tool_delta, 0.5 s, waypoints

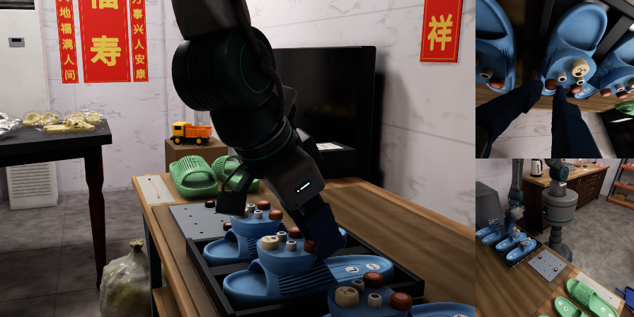R 97 216 554, 44 81 39, -38 -23 90, 22. Camera 322, 0 22 98, 100 0 0

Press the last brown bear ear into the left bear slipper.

R484516427500500500528
